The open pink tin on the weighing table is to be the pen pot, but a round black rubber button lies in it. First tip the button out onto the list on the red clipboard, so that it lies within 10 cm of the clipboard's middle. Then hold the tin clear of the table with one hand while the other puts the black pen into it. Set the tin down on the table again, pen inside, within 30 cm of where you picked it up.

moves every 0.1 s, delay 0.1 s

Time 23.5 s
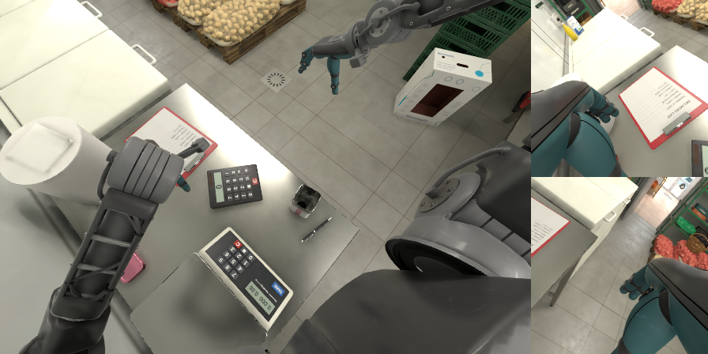C569 R534615366501600501428500569096t515488623i521606624m504606625r487607622e593504300 L440613295500600500572500430096t515512623i521394624m504394625r487393622e415604208 E454569

hold
R500498500 L500498500
R500494500e500494500 L500494500e500494500
R500489500e500488501 L500488500e500488500
R500484500e500483501 L500483500e500483500
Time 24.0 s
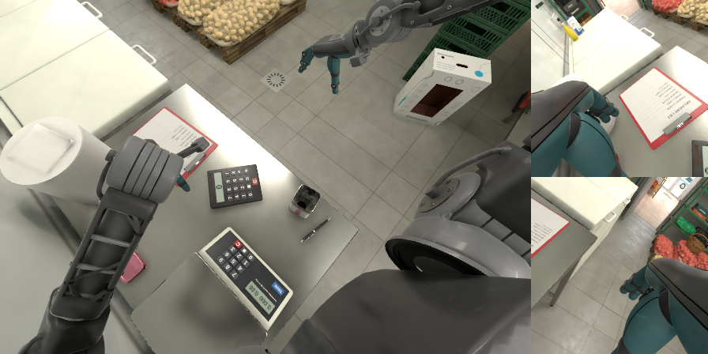C569 R534615366501600501428500569096t515488623i521606624m504606625r487607622e593504300 L440613295500600500572500430096t515512623i521394624m504394625r487393622e415604208 E454569

R500479500e500480499 L500479500e500480500
R500474500e501477497 L500475500e500477502
R500475501e501477498 L500475500e500477502
R500477500e500478499 L500477500e500478501
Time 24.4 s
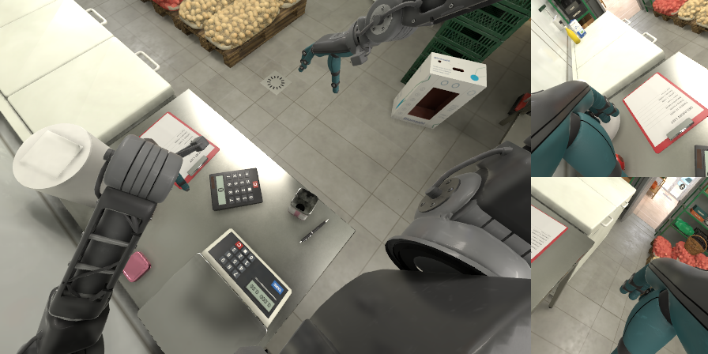C569 R534613366501600501428500569096t515488623i521606624m504606625r487607622e594504299 L440612295500600500572500430096t515512623i521394624m504394625r487393622e415604208 E454569

R500478500e500479499 L500478500e500479501
R500480500e500480500 L500480500e500480500
R500481500e500480500 L500481500e500480500
R500481500e500480501 L500481500e500480500
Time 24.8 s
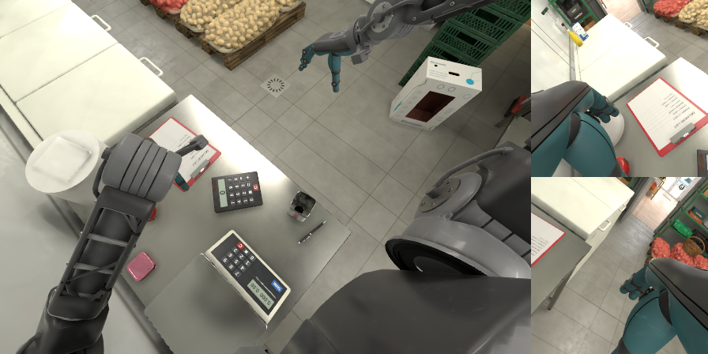C569 R534613366501600501428500569096t515488623i521606624m504606625r487607622e594504299 L440611295500600500572500430096t515512623i521394624m504394625r487393622e415604208 E454569

R500480500e500480500 L500480500e500480500
R500481500e500480500 L500481500e500480500
R500480500e500480500 L500480500e500480500
R500480500e500480500 L500480500e500480500
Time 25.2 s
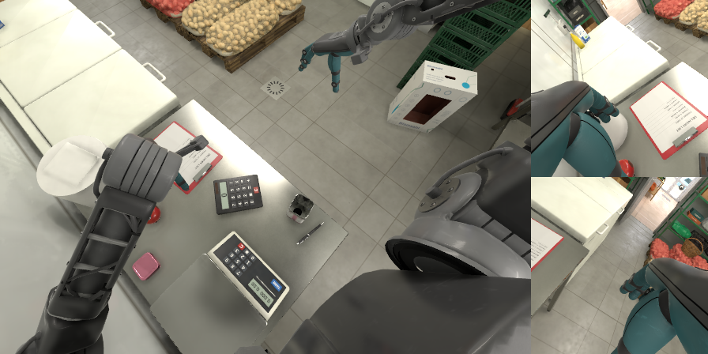C569 R534613366501600500428500569096t515488623i521606624m504606625r487607622e594504299 L440611295500600500572500430096t515512623i521394624m504394625r487393622e415604208 E454569

R500480500e501480500 L500480500e500480500
R500481500e500480501 L500481500e500480500
R500481500e500480501 L500481500e500480500
R500480500e500480500 L500480500e500480500
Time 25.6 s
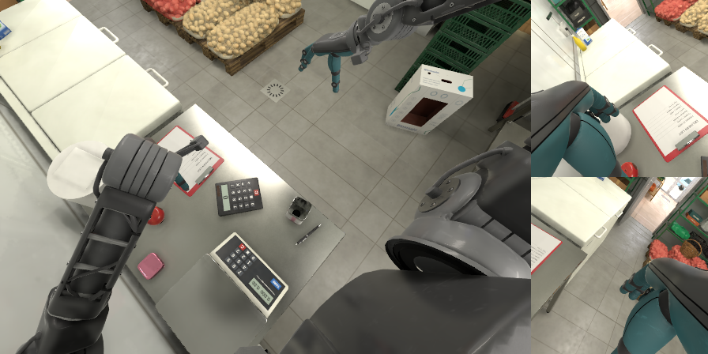C569 R534613366501600501428500569096t515488623i521606624m504606625r487607622e594504299 L440612295500600500572500430096t515512623i521394624m504394625r487393622e415604208 E454569

R500480500e500480500 L500480500e500480500
R500481500e500480501 L500481500e500481500
R500485500e499481503 L500485500e500482498
R500490500e499487504 L500490500e500487498
